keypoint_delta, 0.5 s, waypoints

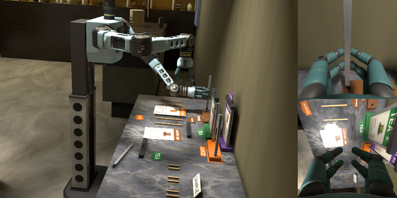R 213 463 1601, 4 100 0, 99 -4 -14, 20, tips 18 -18 131, 19 18 131, -19 18 131, -19 -18 131. L 421 631 1937, 99 0 -10, -10 0 -99, 6, tips 18 11 129, 19 -11 130, -19 -11 130, -19 11 130. Base. Camera 782, 2 34 94, 100 -5 0

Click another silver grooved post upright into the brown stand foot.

R500500500505500499496500501t500501500i500500500m500500500r500500500 L501505493500500507499500494t500471482i500545460m500545458r500455458 B500500500
